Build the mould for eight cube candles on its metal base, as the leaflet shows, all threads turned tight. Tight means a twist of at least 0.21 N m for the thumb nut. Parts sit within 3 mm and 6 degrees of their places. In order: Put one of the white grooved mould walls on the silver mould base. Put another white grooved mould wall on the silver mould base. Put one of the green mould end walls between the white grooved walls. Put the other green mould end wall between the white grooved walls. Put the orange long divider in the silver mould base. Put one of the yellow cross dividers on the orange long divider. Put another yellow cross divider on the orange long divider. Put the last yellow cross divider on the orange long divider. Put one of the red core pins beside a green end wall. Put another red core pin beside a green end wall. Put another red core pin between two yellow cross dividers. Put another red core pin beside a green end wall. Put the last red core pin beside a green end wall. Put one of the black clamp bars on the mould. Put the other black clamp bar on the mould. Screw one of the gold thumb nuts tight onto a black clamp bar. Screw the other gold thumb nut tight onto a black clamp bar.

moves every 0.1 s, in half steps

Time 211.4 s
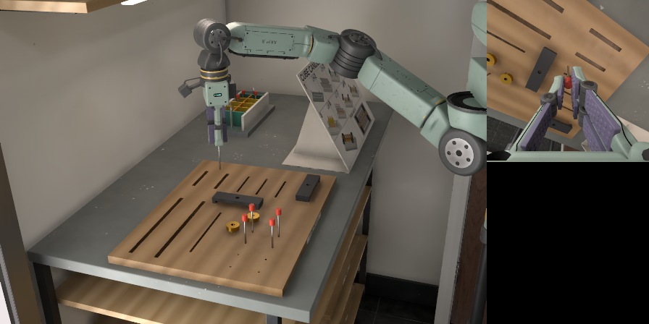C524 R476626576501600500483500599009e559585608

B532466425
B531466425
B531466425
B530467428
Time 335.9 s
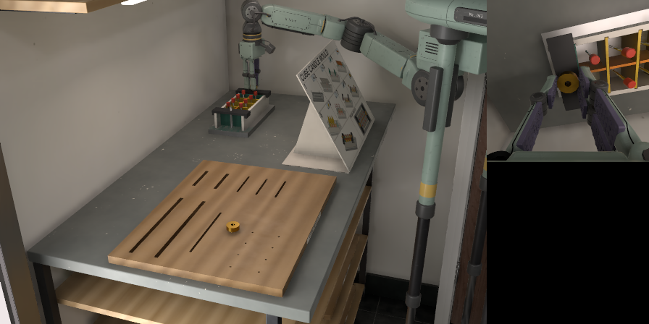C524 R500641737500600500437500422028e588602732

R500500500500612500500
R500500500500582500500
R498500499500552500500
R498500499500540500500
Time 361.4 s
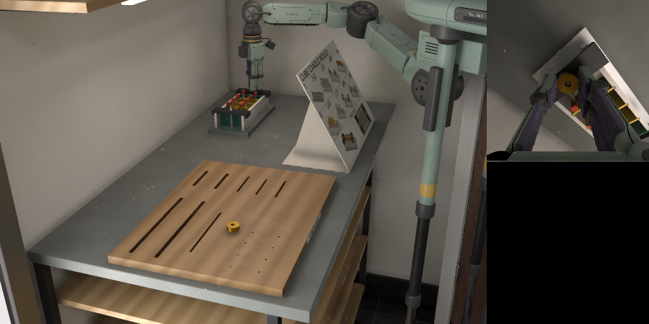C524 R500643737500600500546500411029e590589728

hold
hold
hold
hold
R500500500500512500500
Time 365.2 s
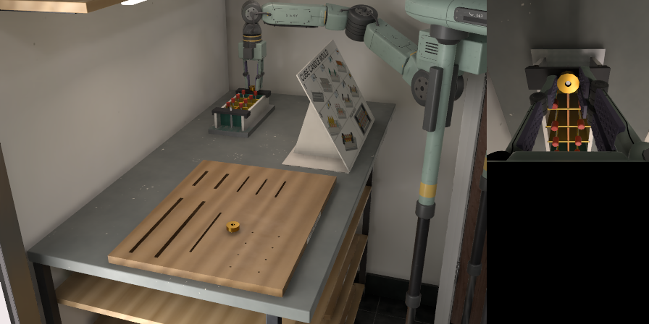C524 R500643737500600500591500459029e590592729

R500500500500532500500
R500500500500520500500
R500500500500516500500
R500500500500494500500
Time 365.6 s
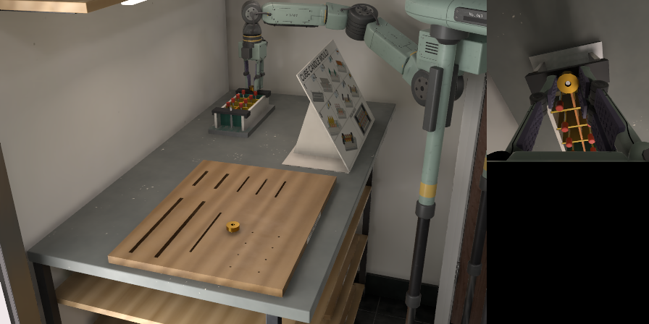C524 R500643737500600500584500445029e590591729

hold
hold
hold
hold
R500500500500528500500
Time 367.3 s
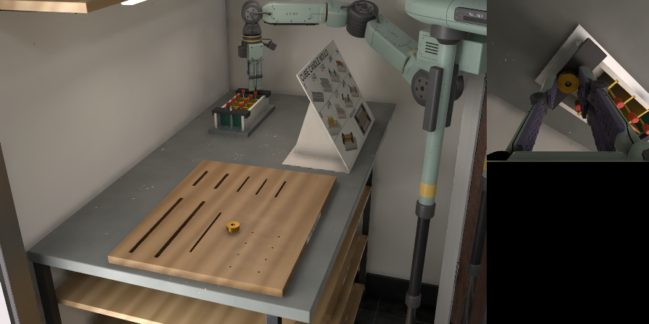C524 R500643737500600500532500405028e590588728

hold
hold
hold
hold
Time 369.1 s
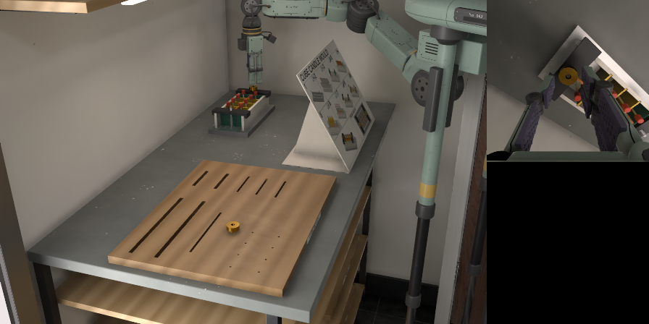C524 R500636737500600500532500405036e589583725

Re497466478
Re496474482
hold
hold
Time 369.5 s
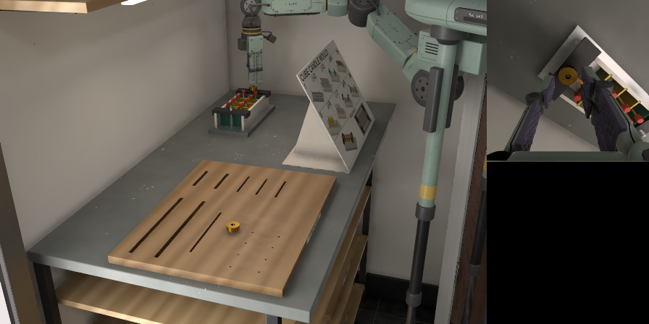C524 R500636737500600500532500405036e589578721

hold
B499502503
B496506510
B493511518
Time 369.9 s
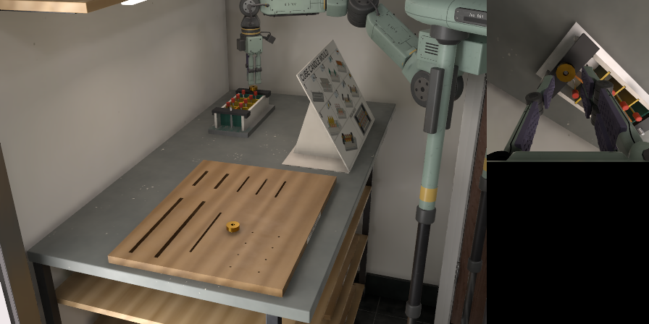C524 R499636736500600500533500406036e587578719

B489516526
B486520532
B484523538
B481527545
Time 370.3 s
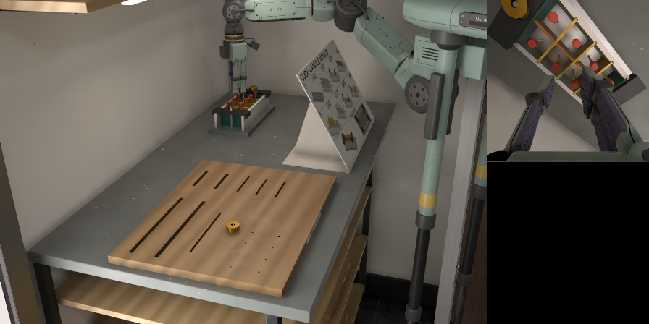C524 R483636709500600500542500409036e573578702

B479530550
B476534556
B473537561
B472538563
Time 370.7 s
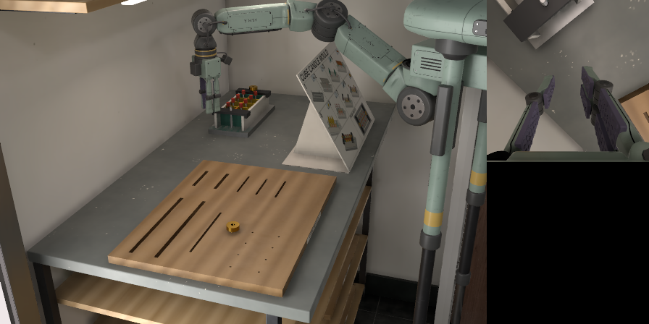C524 R463637660500600500557500418036e553578670

R503498500500500500500 B471539566
R501500502 B470540569
B470541569
B469542570
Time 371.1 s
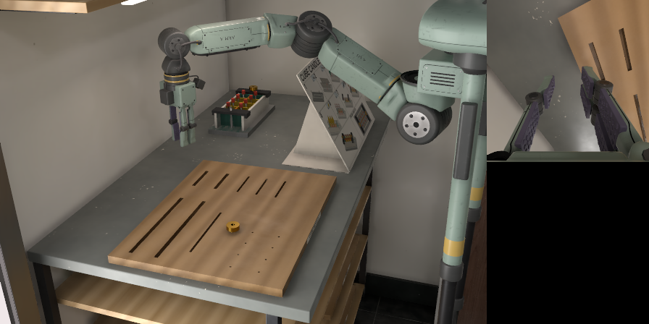C524 R449637598500600500572500431036e535578625

B470541569
B470540569
B472538565
B473537563
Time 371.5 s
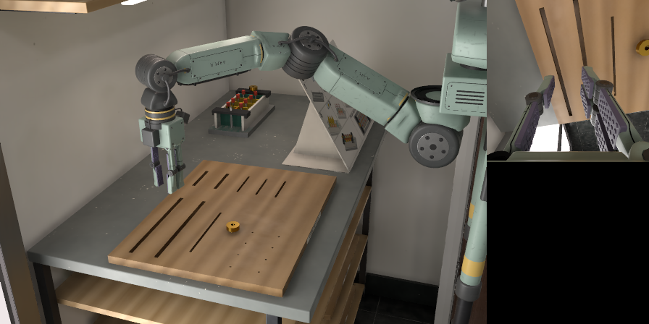C524 R448637542500600500584500445036e527578578

B475535558
B477532554
B480529548
B482525542
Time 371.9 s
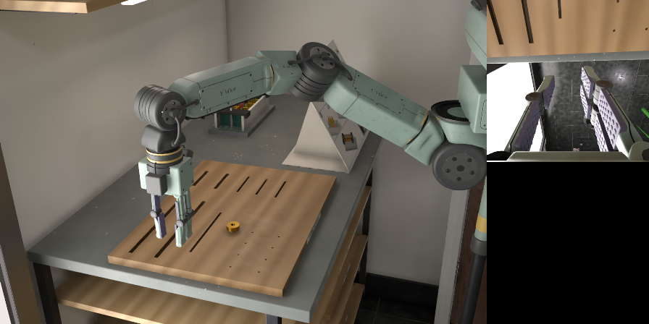C524 R458636483500600501593500462036e528578540

B485522536
B488518529
B491514522
B494509515
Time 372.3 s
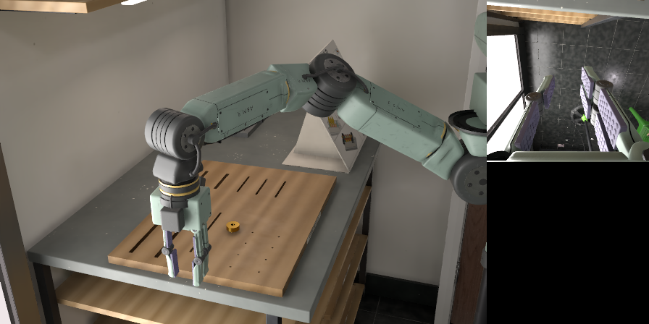C524 R467636455500600500596500471036e531578518

B497504507
hold
hold
hold
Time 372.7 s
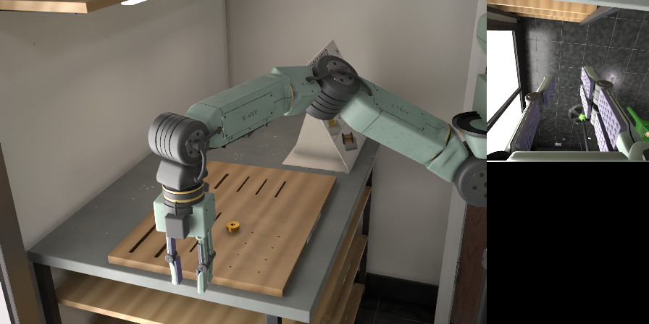C524 R468636452500600500596500472036e532578516

hold
R505502522500484500507e497508530
R512502549500466500500e495518562
R516502577500450500500e497530592
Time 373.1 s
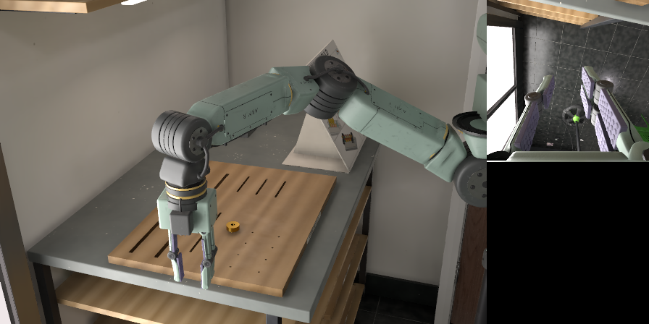C524 R469637455500600500598500480037e531580522

R521502593500436500500e499544608
R523502605500428500500e508544613
R523504609500424498500
R523504607500424498500
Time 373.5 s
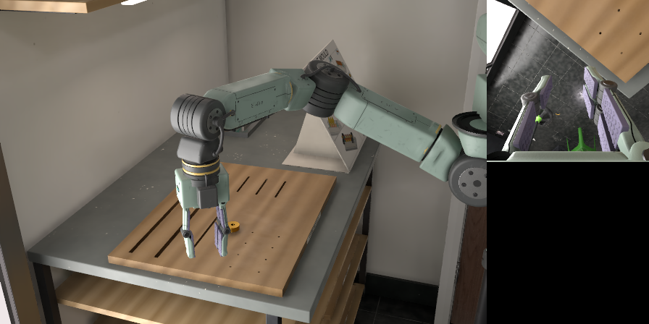C524 R473637479499600500594501535043e533588546

R525504607502424498500
R525504607502426498500
R525504607500426498500
R525504607500424498500
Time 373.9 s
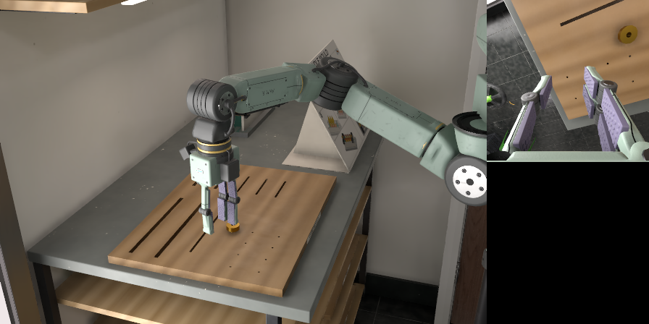C524 R478638499499600500565500576043e542591565

R523504607500424500500
R523506603500424500500e551516561
R521514595502424498500
R515540563502428498500
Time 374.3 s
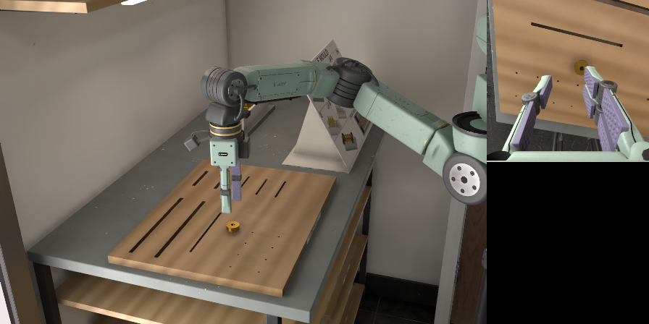C524 R483640525500600500507500600043e553596579

R506564530500434500500
R502562508500450500500
R502544502502468500500
R500522498502484500500
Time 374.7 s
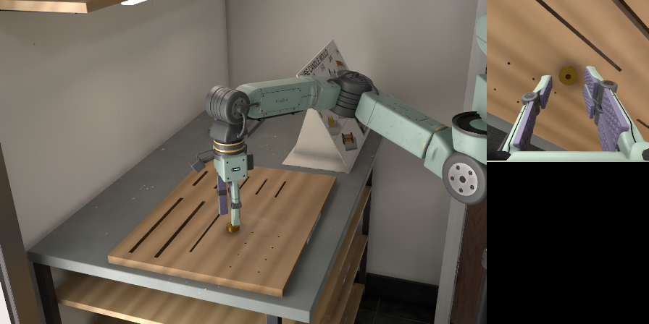C524 R484651529500600500471500596043e555604583

R498506500500496500500
hold
hold
hold
hold
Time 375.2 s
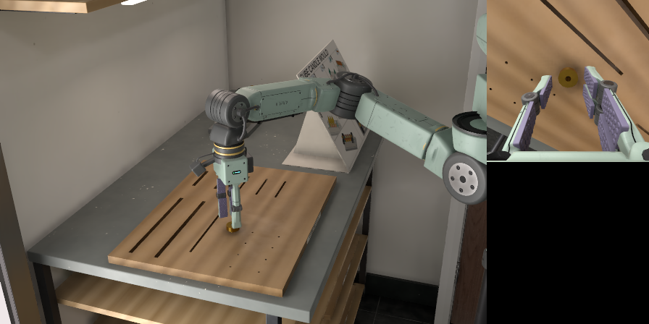C524 R484652529500600500468500595043e555605583

R500510500500500500493
R500520500
R500520500
R502516500
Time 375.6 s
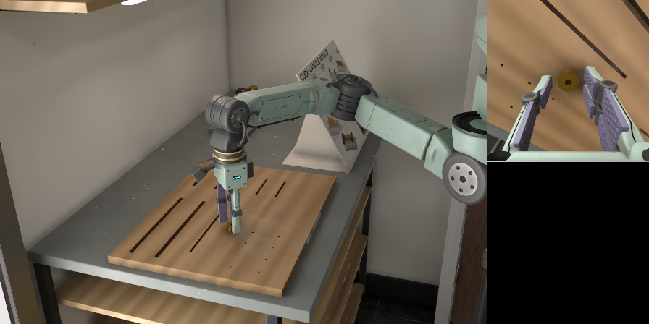C524 R484656529500600500467500595043e555606584

hold
hold
hold
R498500500500500500464
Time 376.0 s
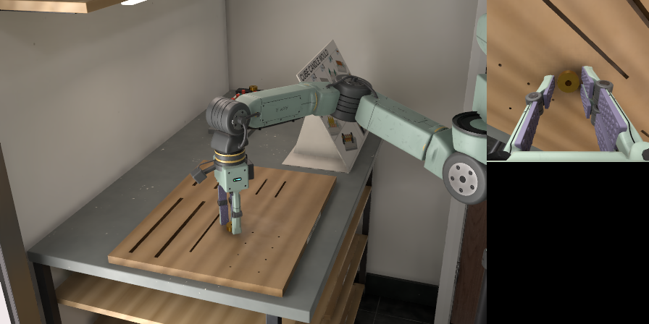C524 R484656529500600500467500595036e555606584

hold
hold
hold
hold
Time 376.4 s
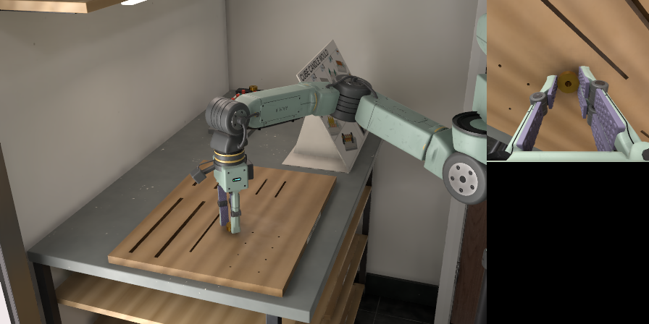C524 R484656529500600500468500595028e555607584

hold
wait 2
R500474500500482500500
R500444500500462500500
R500418506500442500500
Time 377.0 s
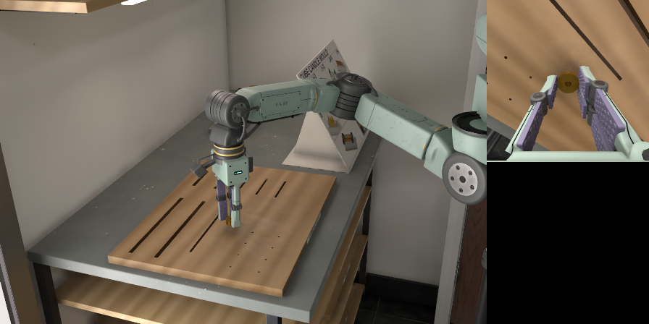C524 R484651529500600500455500589028e555604583

R497408518500426500500e507448488
R489436554500422500500e516462499
R479468591500418500500
R474492613500418500500e521500515
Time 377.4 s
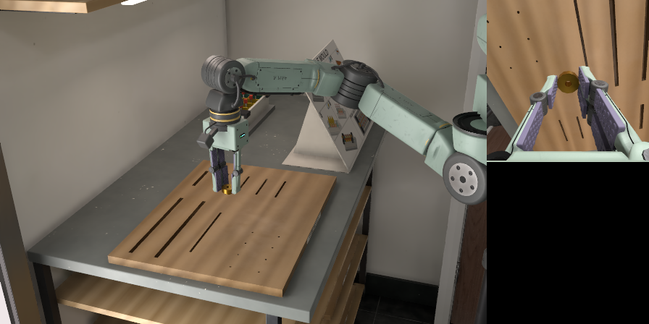C524 R481637540500600499414500550028e557598583

R472498623502416500500e521494513
R474498621502418502500e513502511
R474500619502418500500
R472500621502416500500
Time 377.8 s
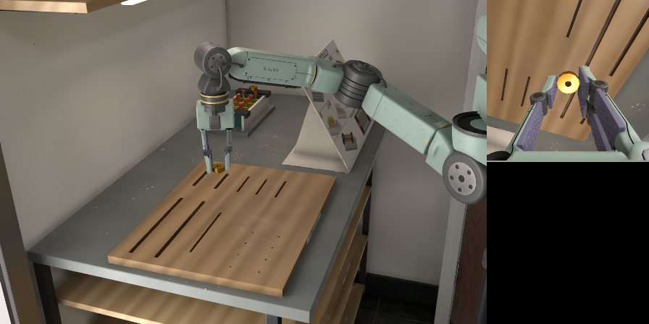C524 R475636566500600499400500491028e560599585

R472500619502416502500
R474500615502422502500
R477500607502426500500
R482500581502442500500
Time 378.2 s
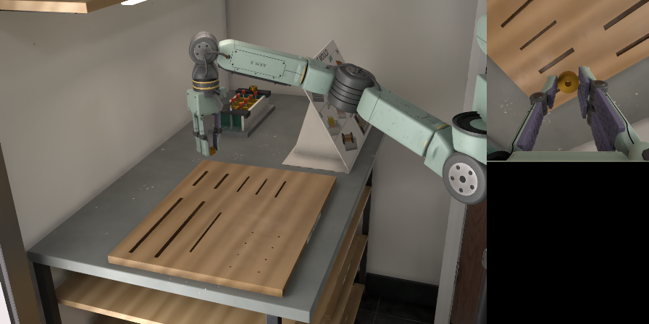C524 R469636591501600499423500436028e555600582

R487500551504462502500
R493500526504482502500
hold
hold
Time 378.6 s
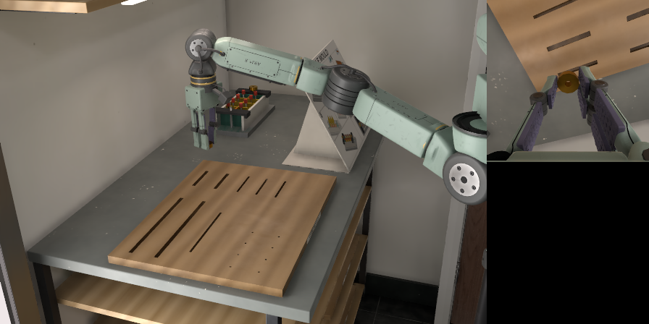C524 R467636598500600500435500424028e552600580

hold
hold
Re502482496
Re504470494
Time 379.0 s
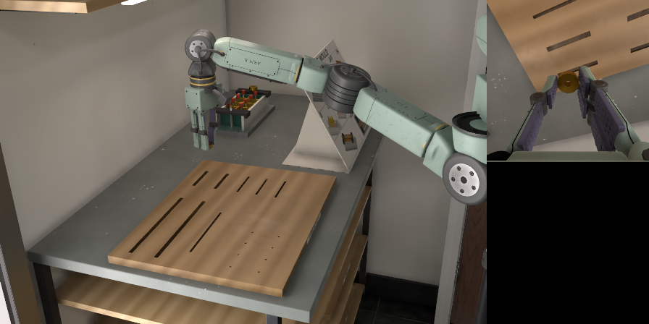C524 R467636598500600500435500424028e553599580

Re504466492
Re504464490
Re503462486
Re501462484
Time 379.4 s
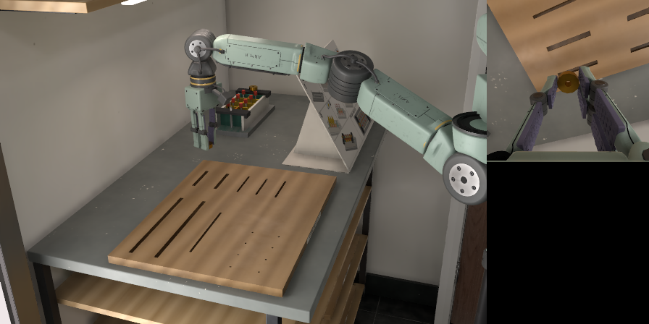C524 R467636598500600500435500424028e554591577

Re499468484
Re497470482
Re497470480
Re495470478
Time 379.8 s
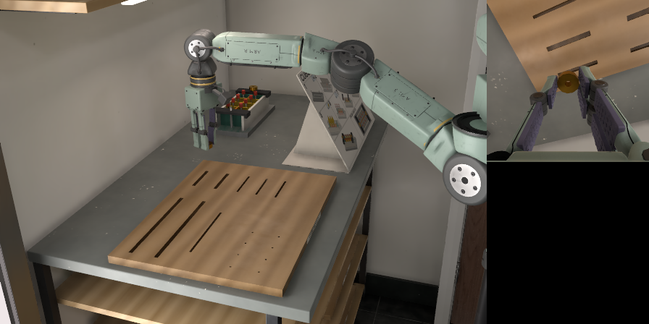C524 R467636598500600500435500424028e554585573

Re493472478
Re493478478
hold
hold
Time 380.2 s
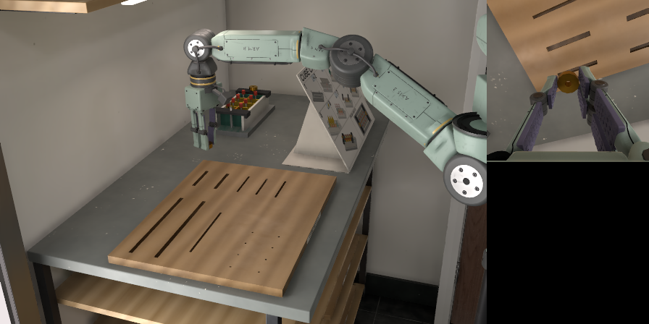C524 R467636598500600500435500424028e553580569

hold
B502499497
B508498488
B517497474
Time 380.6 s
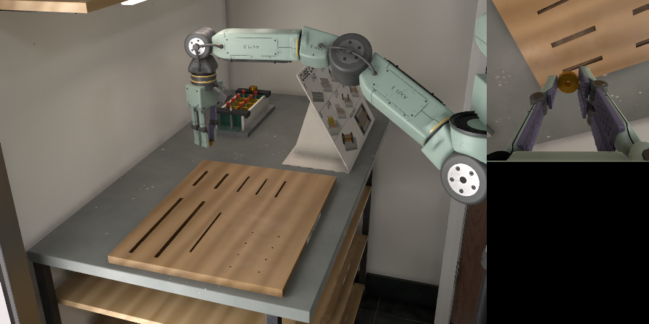C524 R467636603500600500433500426028e552580571

B526495459
B534493446
B540491437
B543490433
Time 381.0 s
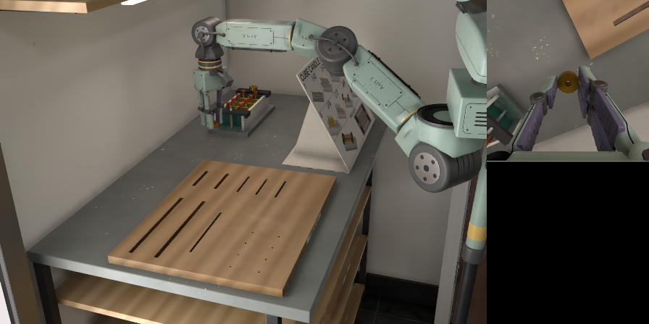C524 R470636634500600500423500436028e549580592

B542490433
B539491438
B534492445
B527494456
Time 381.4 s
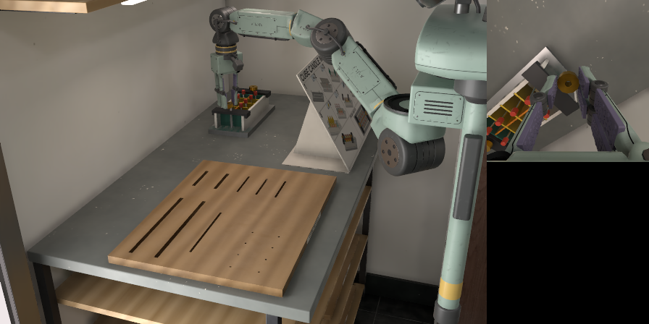C524 R481636679500600500412500453028e550580618

B519496470
B509498485
hold
hold
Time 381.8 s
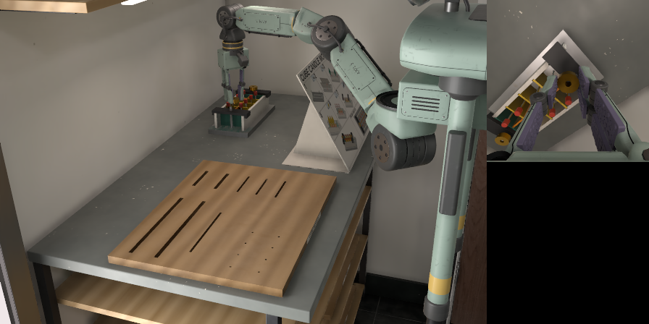C524 R485636687500600500410500457028e551580626

hold
hold
hold
hold
hold
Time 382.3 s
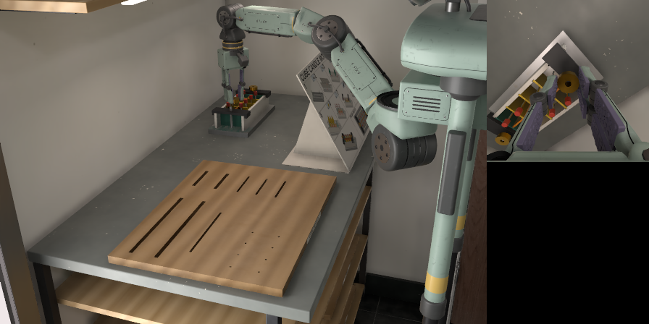C524 R485636687500600500410500457028e551580626

hold
R492506501
R484510502
R482512503500498500500e484524508
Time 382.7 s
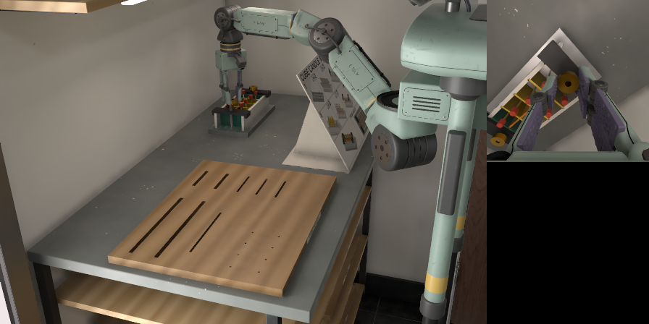C524 R482637687500600500410500457028e549582626

R488510502e491522510
R494506502
hold
hold
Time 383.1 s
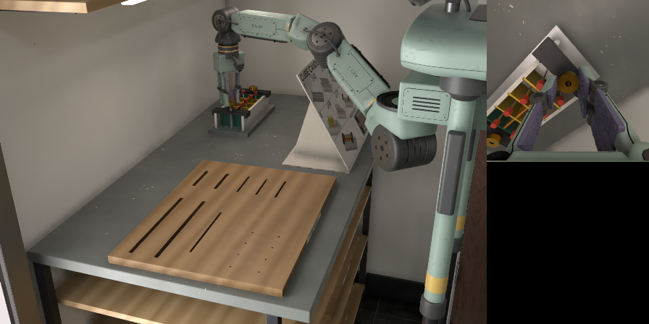C524 R481639687500600500410500456028e548585627

hold
hold
R502502499
R502504499
R502506499e505506509
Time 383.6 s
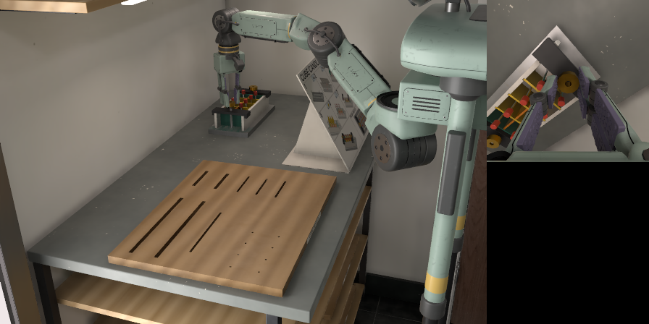C524 R481639687500600500410500456028e549585627

R500508500e506512510
R500510500e505510509
R500510500e503508507
R500506500
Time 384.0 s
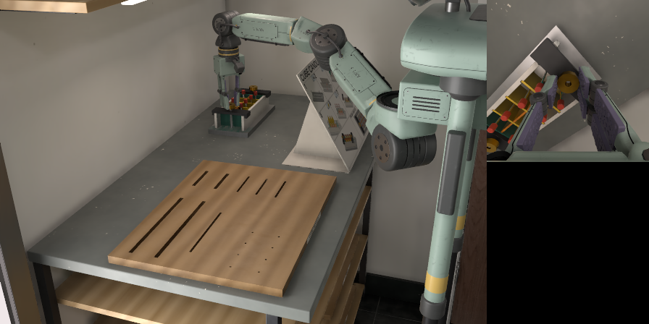C524 R481641687500600500410500456028e550587629

hold
R500500500
hold
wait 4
R500500500500546500500e504516509
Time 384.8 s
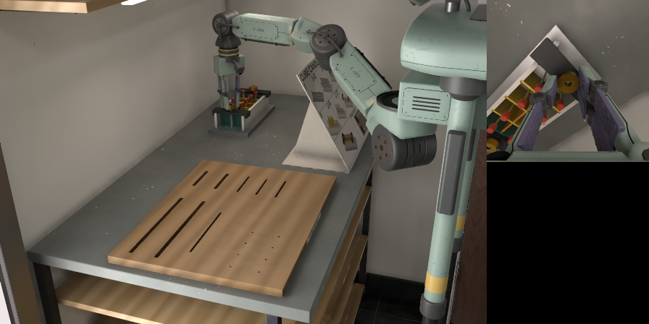C524 R481641687500600500410500456028e550587629

R500500500500594500500
R500500500500612500500
R500500500500612500500e501506504
R500500500500612500500
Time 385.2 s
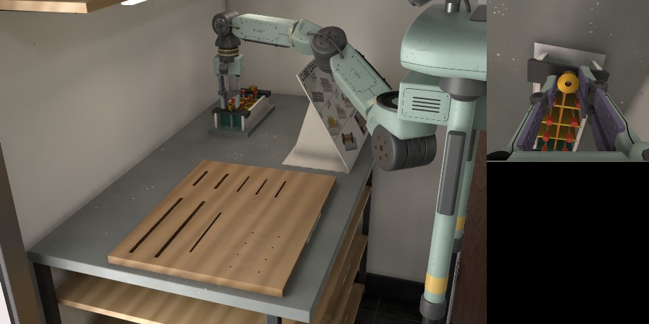C524 R481641687500600500405500530028e551589630

R500500500500614500500
R500500500500612500500e501502502
R500500500500614500500
R501500502500614500500
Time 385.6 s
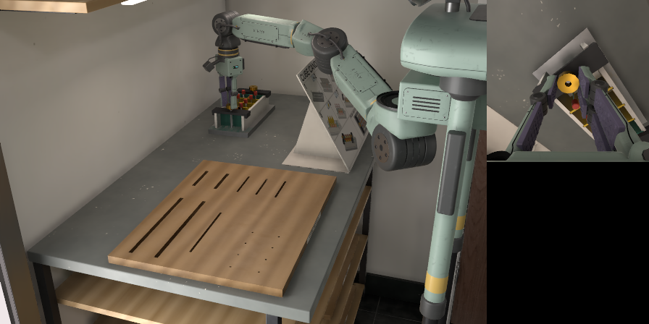C524 R481641687500600500459500591028e551589631

R501500502500614500500e501502502
R501500502500612500500
R501500502500612500500
R501500502500616500500e502500499
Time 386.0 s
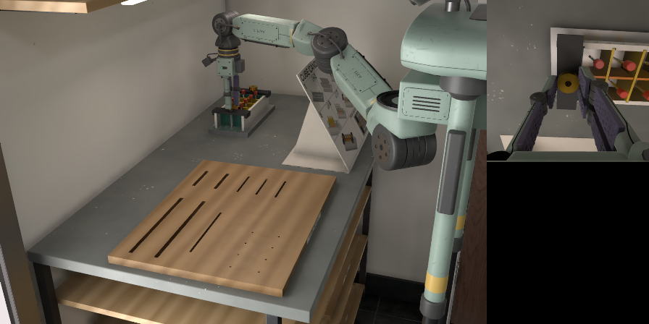C524 R481641687500600500542500591028e551589630

R501500502500614500500
R501500502500612500500
R500500500500612500500e502500499
R500500500500612500500
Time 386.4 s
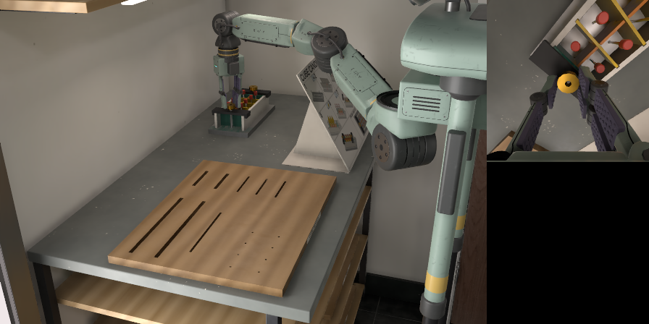C524 R481641687500600500596500528028e551589630

R503500501500612500500e501502502
R502500499500612500500
R502500499500614500500e501502504
R502500499500614500500
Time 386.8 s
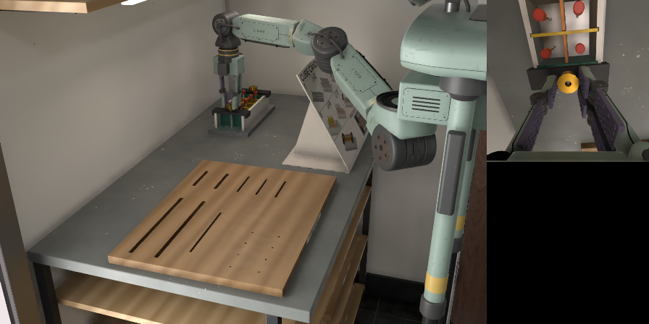C524 R481641687500600500590500456028e551589631

R502500499500612500500
R500500500500612500500e498502501
R500500500499612498500
R500500500500614500500
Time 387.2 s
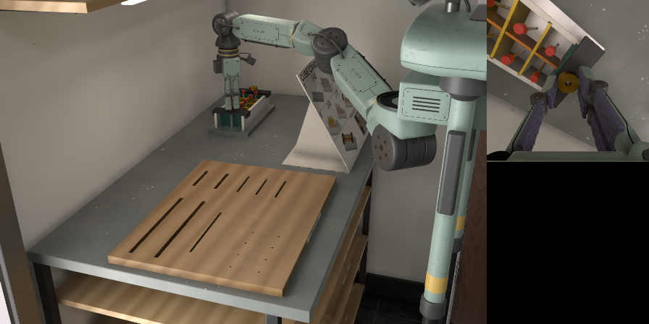C524 R481641687500600500517500401028e551589630

R500500500500606500510
R500500500500566500507
hold
hold
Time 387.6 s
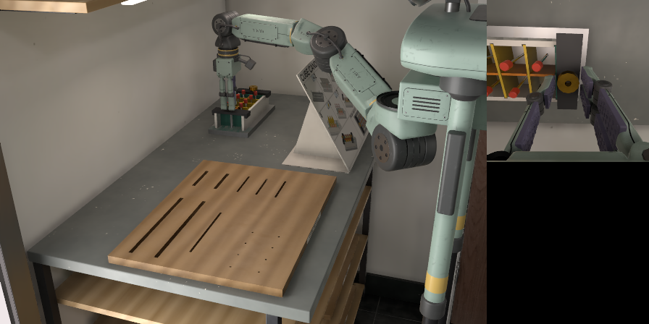C524 R481642687500600500466500406035e550588630

R502500499500492500500
R500498500500452500500
R500498500500406500500
R500498500500388500500
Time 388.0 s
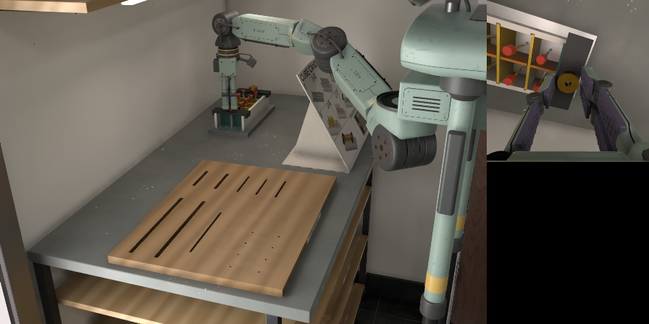C524 R481641687500600500502500400035e551589630

R500500500500386500500
R500500500500382500500
R500502500500380500500
R500500500500382500500
